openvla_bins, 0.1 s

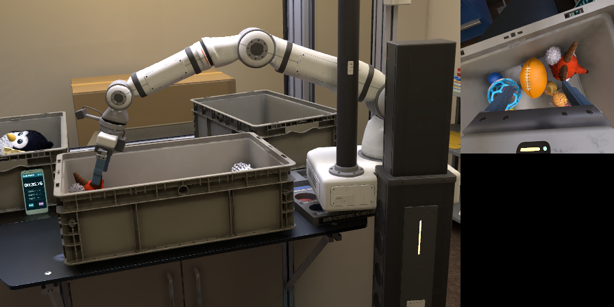R -352 53 1477, -29 92 25, -4 -28 96, 102. Base. Camera 626, -5 -96 -28

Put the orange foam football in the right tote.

126 132 127 128 127 127 236 128 128 128
